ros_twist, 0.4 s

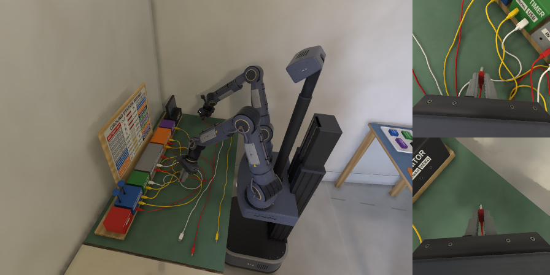R 474 -427 68, 30 -29 -91, -70 -72 0, 11. L 473 143 68, 29 31 -91, 72 -69 0, 11. Base. Camera 252 860 988, 11 -76 -65, -98 -18 4

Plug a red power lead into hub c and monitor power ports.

right_twist: {linear: {x: 0.097, y: 0.022, z: 0.010}, angular: {x: 0.00, y: 0.00, z: 0.66}}
right_gripper: {position: 0.000}
left_twist: {linear: {x: 0.099, y: -0.166, z: 0.010}, angular: {x: 0.00, y: 0.01, z: -0.70}}
left_gripper: {position: 0.000}
cmd_vel: {linear: {x: 0.000, y: 0.000}, angular: {z: 0.000}}
